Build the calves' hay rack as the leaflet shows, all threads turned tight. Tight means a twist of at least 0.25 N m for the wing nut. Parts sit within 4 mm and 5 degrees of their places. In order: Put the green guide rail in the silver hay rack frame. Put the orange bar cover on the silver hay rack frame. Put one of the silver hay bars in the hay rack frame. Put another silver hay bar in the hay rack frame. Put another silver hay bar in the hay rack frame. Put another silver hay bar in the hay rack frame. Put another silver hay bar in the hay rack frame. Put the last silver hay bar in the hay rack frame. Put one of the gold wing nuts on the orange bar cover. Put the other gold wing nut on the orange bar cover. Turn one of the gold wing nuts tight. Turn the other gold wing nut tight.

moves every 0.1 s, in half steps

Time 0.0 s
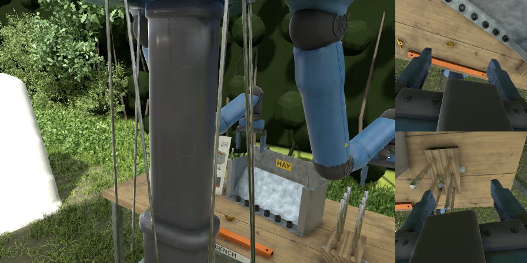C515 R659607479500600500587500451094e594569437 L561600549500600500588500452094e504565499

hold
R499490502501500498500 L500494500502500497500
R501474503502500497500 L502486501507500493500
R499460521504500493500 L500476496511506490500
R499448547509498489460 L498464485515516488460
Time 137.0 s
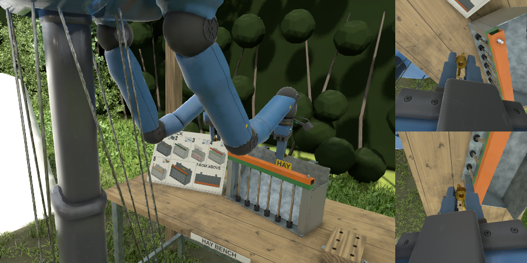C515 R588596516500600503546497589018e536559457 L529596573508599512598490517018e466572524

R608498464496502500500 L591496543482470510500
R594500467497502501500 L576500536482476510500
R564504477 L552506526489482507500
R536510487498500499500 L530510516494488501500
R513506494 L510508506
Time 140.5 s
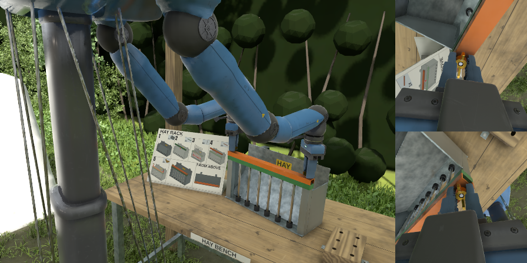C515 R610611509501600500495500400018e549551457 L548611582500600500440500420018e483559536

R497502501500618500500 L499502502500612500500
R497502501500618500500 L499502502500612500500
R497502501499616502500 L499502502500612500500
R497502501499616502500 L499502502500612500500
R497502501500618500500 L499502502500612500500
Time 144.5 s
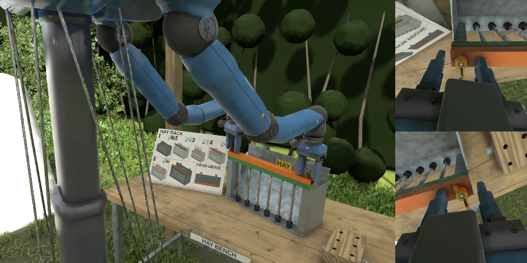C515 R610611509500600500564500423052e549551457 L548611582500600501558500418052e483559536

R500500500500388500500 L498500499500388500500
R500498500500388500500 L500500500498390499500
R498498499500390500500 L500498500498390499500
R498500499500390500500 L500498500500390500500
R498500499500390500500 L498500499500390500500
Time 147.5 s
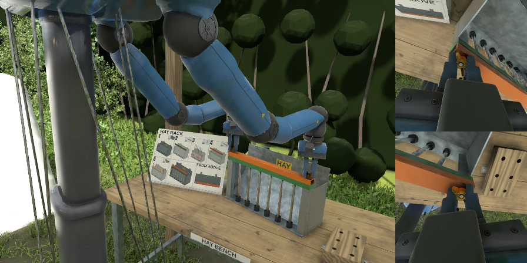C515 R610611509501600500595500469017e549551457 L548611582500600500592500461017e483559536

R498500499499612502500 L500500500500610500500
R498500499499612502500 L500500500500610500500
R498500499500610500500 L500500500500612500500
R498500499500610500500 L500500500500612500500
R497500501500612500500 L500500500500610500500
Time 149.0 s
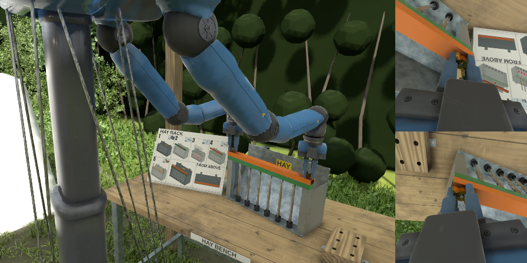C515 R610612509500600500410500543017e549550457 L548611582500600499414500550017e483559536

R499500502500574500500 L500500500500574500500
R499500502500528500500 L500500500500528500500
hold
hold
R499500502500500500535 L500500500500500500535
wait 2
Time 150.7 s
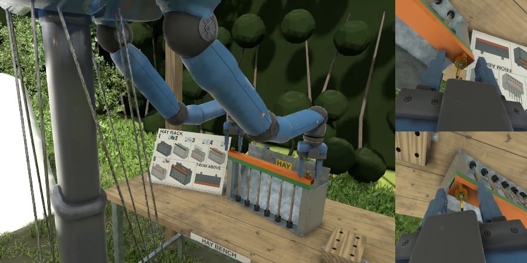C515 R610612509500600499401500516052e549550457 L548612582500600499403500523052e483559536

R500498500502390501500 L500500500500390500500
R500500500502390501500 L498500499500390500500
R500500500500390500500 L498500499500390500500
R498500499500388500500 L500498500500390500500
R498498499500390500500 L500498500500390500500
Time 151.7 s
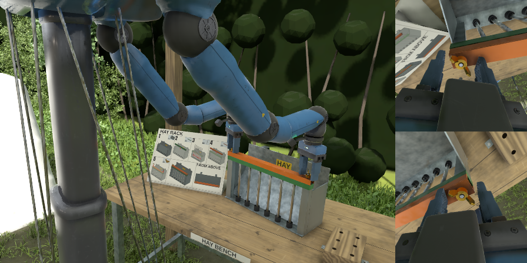C515 R610612509500600500546500411052e549550457 L548612582500600501539500408052e483559535

R498500499500390500500 L498498499500390500500
R500500500500390500500 L498500499500390500500
R500498500500390500500 L498500499500390500500
R500498500500390500500 L500498500498390499500
R500500500500390500500 L500498500498390499500
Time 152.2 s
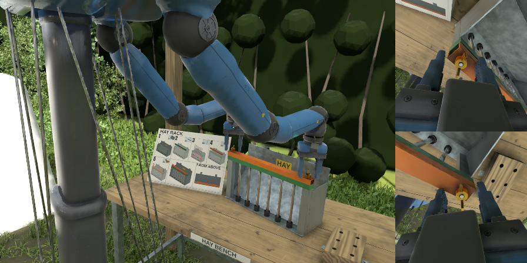C515 R610612509500600500600500496052e549550457 L548611582500600500599500488052e483559536

R498500499500390500500 L500500500500390500500
R498498499500390500500 L500500500500390500500
R500500500500390500500 L498500499500390500500
R500500500500390500500 L498500499500390500500
R500498500502390501500 L500500500500390500500
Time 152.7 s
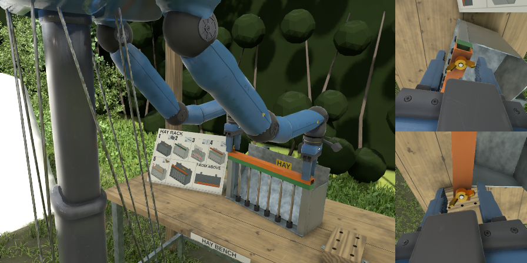C515 R610612509500600500553500585052e549550457 L548612582500600500559500580052e483559536

R500498500502390501500 L500498500500390500500
R500500500501390498500 L500498500500390500500
R498500499501390498500 L498500499500390500500
R498498499500406500460 L498500499500406500460
R500498500500450500460 L500498500500450500460
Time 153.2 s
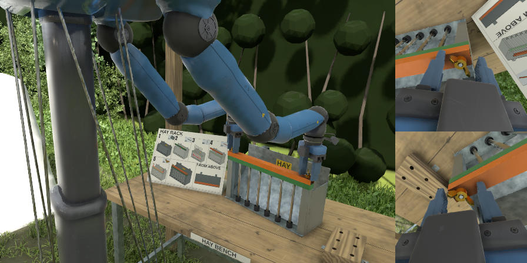C515 R610612509500600500456500590052e549550457 L548612582500600499464500593052e483559536

R500500500500486500460 L500498500500486500460
L500500500500500500460
R500498500500500500460 L500500500500500500465
R499498502500500500469
hold
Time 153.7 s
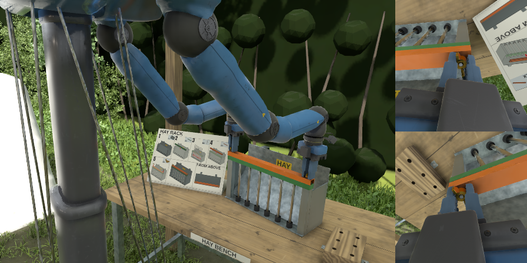C515 R610612509500600500451500587017e549550457 L548612582500600499458500591017e483559536

hold
R500500500500518500500 L498500499500518500500
R500500500500562500500 L498500499500562500500
R500500500500596500500 L498500499500596500500
R500500500500608500500 L500500500500608500500
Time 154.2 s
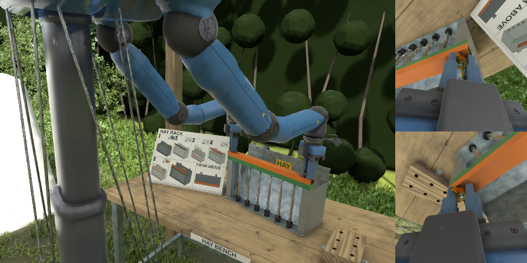C515 R610612509500600500480500598017e549550457 L548612582500600500488500599017e483559536

R500500500500610500500 L500500500500610500500
R500500500500610500500 L499500502500612500500
R500500500500610500500 L499500502500612500500
R500500500500612500500 L499500502500610500500
R500500500500612500500 L499500502500610500500
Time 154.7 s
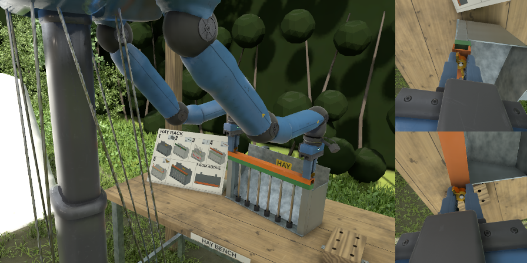C515 R610612509500600501581500558017e549551457 L548612582499600500586501551017e483559536

R498500499500610500500 L499500502500610500500
R498500499499610502500 L499500502500610500500
R498500499499612502500 L499500502500610500500
R498500499500610500500 L499500502500610500500
R498500499500610500500 L499500502500612500500
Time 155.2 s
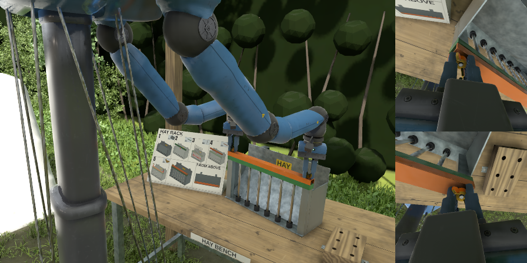C515 R610612509500600501595500467017e549551457 L548612582500600500592501460017e483559536

R498500499499610502500 L499500502500612500500
R498500499499610502500 L500500500500610500500
R498500499500610500500 L500500500500610500500
R498500499500612500500 L500500500500610500500
R497500501500612500500 L500500500500610500500
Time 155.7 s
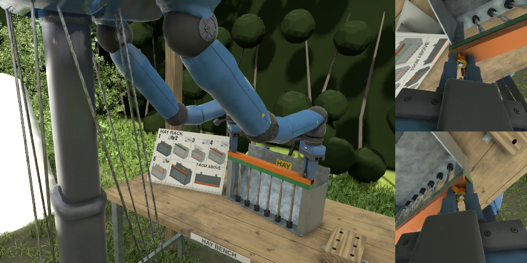C515 R610612509501600500508500400017e549551457 L548612582500600500500500400017e483559535

R497500501500610500500 L500500500500610500500
R497500501500610500500 L500500500500612500500
R497500501500610500500 L500500500500612500500
R497500501500610500500 L500500500500610500500
R497500501500610500500 L500500500500610500500
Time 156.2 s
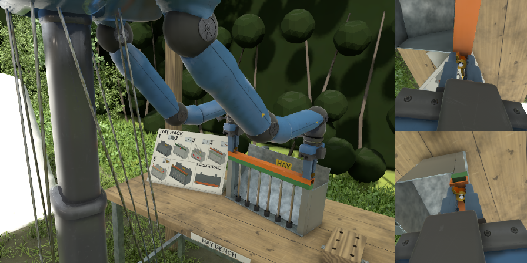C515 R610612509501600500417500444017e549550457 L548612582500600500413500451017e483559536

R497500501500610500500 L500500500500610500500
R497500501500610500500 L500500500500610500500
R497500501500610500500 L500500500500610500500
R499500502500612500500 L500500500500612500500
R499500502500594500500 L500500500500594500500
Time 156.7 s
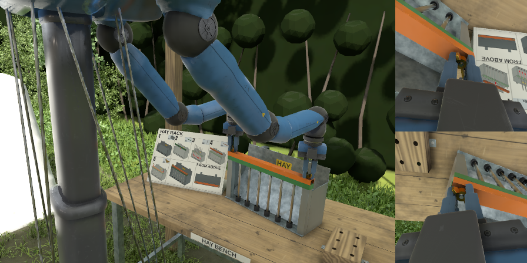C515 R610612509500600499410500544017e549550457 L548612582500600500414500551017e483559536

R499500502500550500500 L498500499500550500500
hold
hold
R500500500500500500535 L498500499500500500535
hold
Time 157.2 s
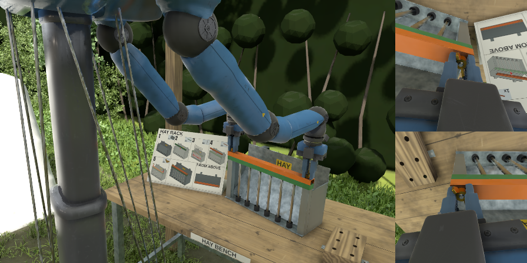C515 R610612509500600500422500563017e549550457 L548612582500600499428501569017e483559536

hold
hold
hold
hold
R500498500500496500500 L500498500500498500500
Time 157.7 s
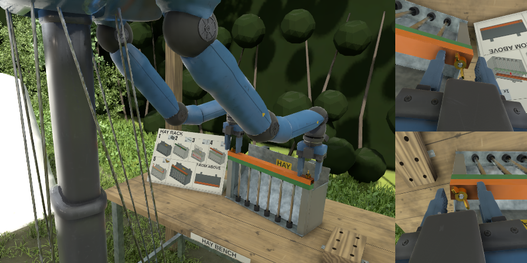C515 R610612509500600500422500563052e549550457 L548612582500600499427500569052e483559536

R498498499500462500500 L500498500500462500500
R498498499500418500500 L500500500500418500500
R500500500500396500500 L500500500500396500500
R500500500500390500500 L500500500500390500500
R500500500502390501500 L500498500500390500500
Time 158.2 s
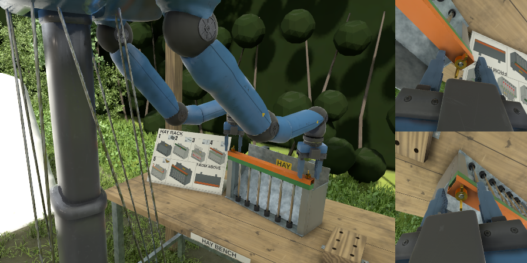C515 R610612509500600499400500495052e549550457 L548612582500600500400500503052e483559536

R500500500502390501500 L500498500500390500500
R500498500500390500500 L500500500500390500500
R498498499500390500500 L498500499500390500500
R498500499500390500500 L498500499500390500500
R498500499500390500500 L500498500500390500500
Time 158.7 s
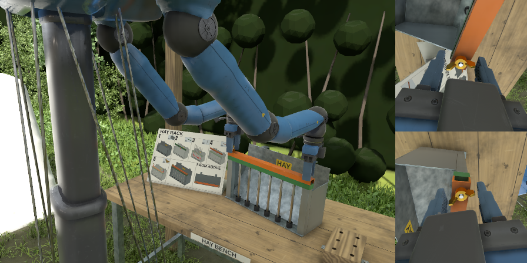C515 R610612509500600500455500411052e549550457 L548612582501600500447501415052e482559535

R500500500500390500500 L500498500500388500500
R500500500500390500500 L500500500500388500500
R500498500500390500500 L500500500500390500500
R500498500500390500500 L500498500500390500500
R498500499500388500500 L498498499498390499500
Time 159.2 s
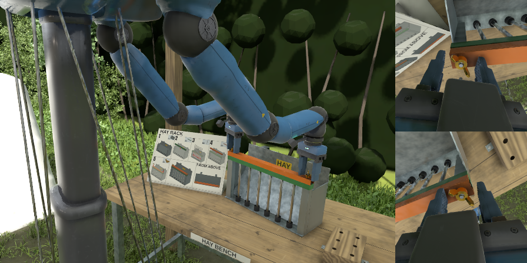C515 R610612509500600500555500416052e549551457 L548612582500600501548501412052e483559535

R498500499500388500500 L498500499498390499500
R500500500500390500500 L500500500500390500500
R500500500500390500500 L500500500500390500500
R500500500500390500500 L500500500500390500500
R498498499500390500500 L500500500500390500500
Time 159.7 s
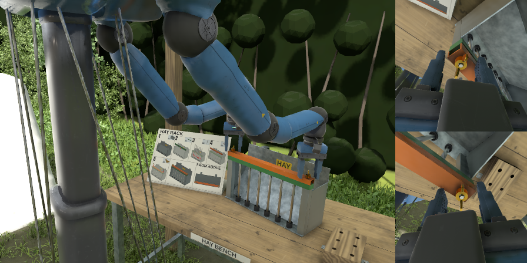C515 R610612509500600500600500507052e549550457 L548612582500600500600500499052e483559536

R498498499500390500500 L500498500500390500500
R500500500500390500500 L498498499500390500500
R500500500500390500500 L498498499500390500500
R500498500500390500500 L498500499500390500500
R500498500500390500500 L500500500500390500500
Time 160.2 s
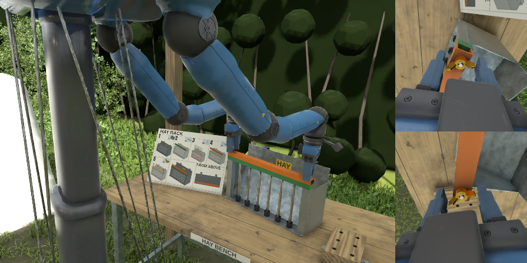C515 R610612509500600500543500590052e549550457 L548612582499600500551500586052e483559536

R500498500500390500500 L500500500500390500500
R498500499500390500500 L500500500500390500500
R498500499502394501460 L498500499500392500460
R500498500502428501460 L498498499500426500460
R500498500500472500460 L500498500500472500460
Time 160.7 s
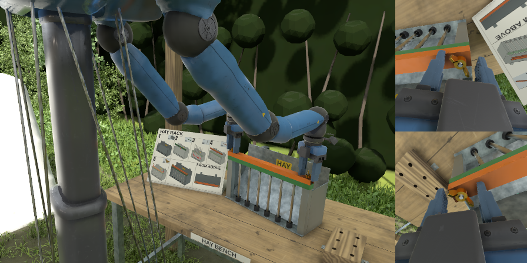C515 R610612509499600500453500588052e549550457 L548612582500600499460500592052e483559536

hold
L500500500500500500460
R500500500500500500464
hold
hold
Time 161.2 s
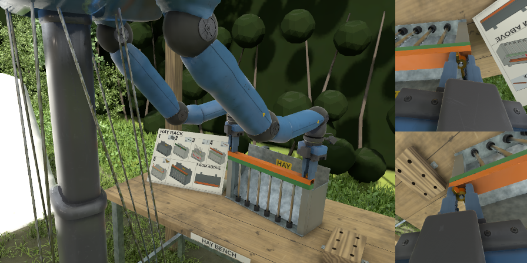C515 R610612509499600500451500587017e549550457 L548612582500600499458500591017e483559536

R500500500500502500500 L498500499500504500500
R500500500500538500500 L498500499500538500500
R500500500500582500500 L498500499500582500500
R500500500500604500500 L498500499500606500500
R500500500500610500500 L498500499500610500500
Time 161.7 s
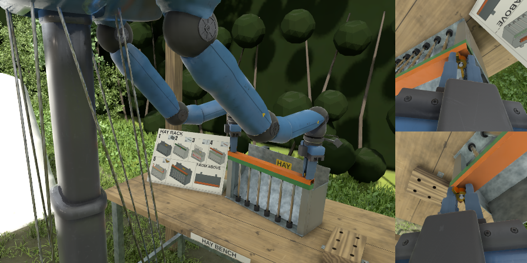C515 R610612509499600500500500600017e549550457 L548612582499600500509500600017e483559536

R500500500500612500500 L497500501500610500500
R500500500498610499500 L499500502500610500500
R500500500498610499500 L499500502500612500500
R500500500500610500500 L499500502500610500500
R500500500500610500500 L499500502500610500500
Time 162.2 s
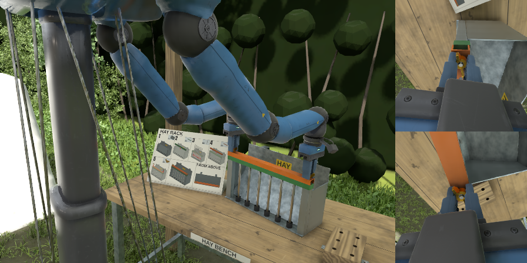C515 R610612509500600501587500549017e549550457 L548612582499600500591501542017e483559536

R498500499500612500500 L499500502500610500500
R498500499500612500500 L499500502500610500500
R498500499499610502500 L499500502500612500500
R498500499499610502500 L499500502500610500500
R498500499499610502500 L499500502500610500500
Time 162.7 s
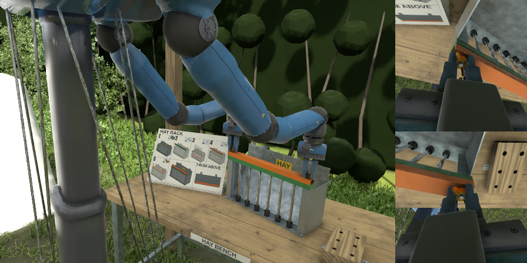C515 R610612509500600501586500448017e549551457 L548612582500600501581500442017e483559535

R498500499499610502500 L499500502500610500500
R498500499500610500500 L500500500500610500500
R498500499500612500500 L500500500500612500500
R497500501500610500500 L500500500500612500500
R497500501500610500500 L500500500500610500500
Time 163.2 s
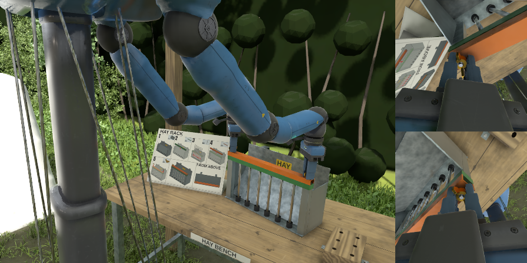C515 R610612509501600500498500400017e549551457 L548612582500600500489500401017e482559535

R497500501500610500500 L500500500500610500500
R497500501500610500500 L500500500500610500500
R497500501500612500500 L500500500500610500500
R497500501500612500500 L500500500500612500500
R497500501500610500500 L500500500500612500500
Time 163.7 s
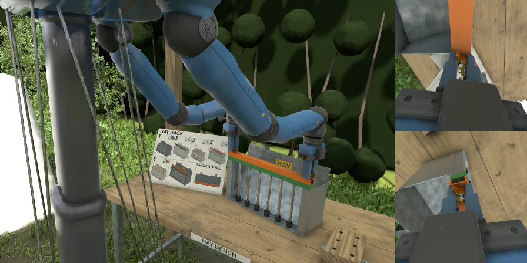C515 R610612509500600500412500453017e549550457 L548612582500600500408500460017e483559536

R497500501500610500500 L500500500500610500500
R497500501500610500500 L500500500500610500500
R499502502500610500500 L500500500500610500500
R499502502500608500500 L498500499500608500500
R499502502500574500500 L498500499500572500500
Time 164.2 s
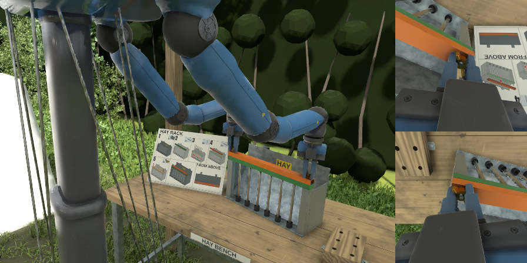C515 R610612509500600500415500552017e549550457 L548612582500600499419500559017e483559536

R500502500500530500500 L498500499500528500500
hold
hold
R500500500
hold
hold
hold
R500500500500500500500
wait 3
R500500500500500500535 L498500499500500500535
hold
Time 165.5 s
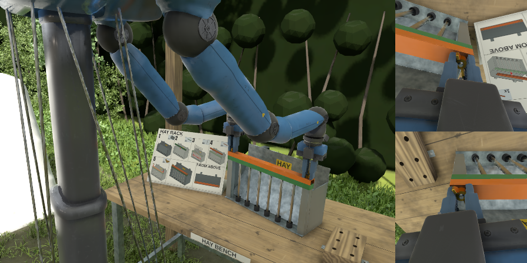C515 R610612509500600500422500563017e549550457 L548612582500600499428500569017e483559536

hold
hold
hold
hold
hold
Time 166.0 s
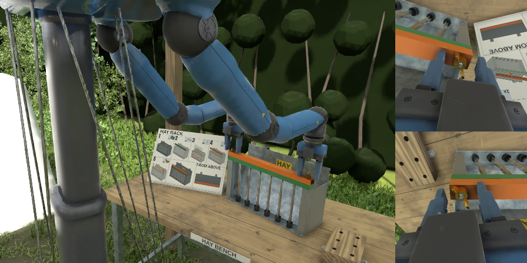C515 R610612509500600500422500563052e549550457 L547612582500600499428500569052e483559536

hold
R498500499500494500500 L500500500500496500500
R498500499500460500500 L500500500500460500500
R500500500500420500500 L500500500500420500500
R500500500500400500500 L500500500500402500500
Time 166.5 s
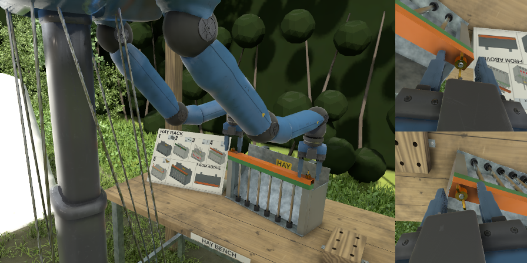C515 R610612509500600500404500527052e549550457 L548612582500600499406500535052e483559536

R498500499500398500500 L500500500500398500500
R498500499500398500500 L500498500500396500500
R500500500500396500500 L500498500500396500500
R500500500500396500500 L500500500500398500500
R500500500500396500500 L500500500500398500500
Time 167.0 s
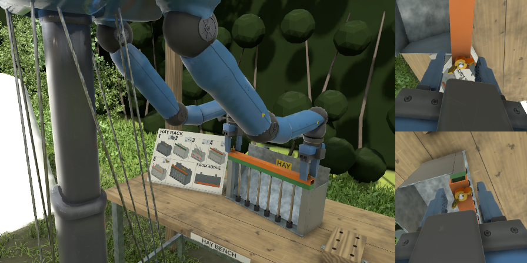C515 R610612509500600500424500434052e549550457 L548612582501600500419500441052e482559536

R500500500500398500500 L500500500500396500500
R500498500500398500500 L500498500500396500500
R500498500500396500500 L498498499500398500500
R500500500500396500500 L498498499500398500500
R497502498500398500500 L500500500500396500500
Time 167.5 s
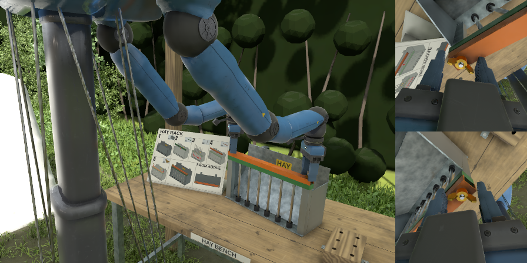C515 R610612509500600500513500401052e549550457 L548612582500600501504501400052e482559535

R497502498500402500460 L500500500500400500460
R498502499500436500460 L500500500500436500460
R498502499499476502460 L500500500500478500460
hold
hold
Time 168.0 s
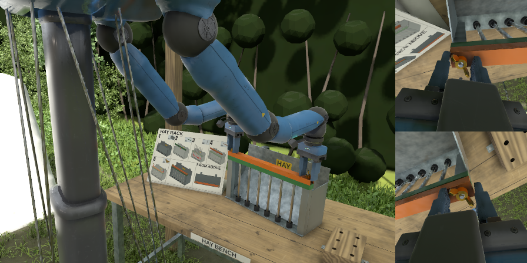C515 R610612509500600500549500413035e549550457 L548612582500600501542501409029e483559535

R500500500500502500460 L500500500500500500464
R499502502500502500472
R500502500500500500500
hold
hold
